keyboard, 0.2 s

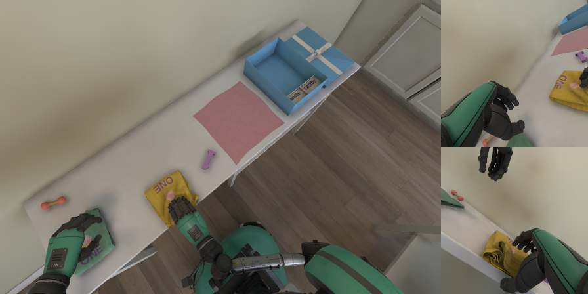R -139 732 20, -42 75 52, -49 -67 56, 70, tips 15 4 125, 21 89 126, 4 89 125, -13 89 122, -28 91 109. L -339 595 -29, -1 95 32, 8 32 -94, 30, tips 15 -24 125, 21 -69 126, 4 -70 125, -12 -70 122, -27 -72 109. Base. Camera 759, 1 94 34, 100 -1 0

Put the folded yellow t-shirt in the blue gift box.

R> f10 L> x1
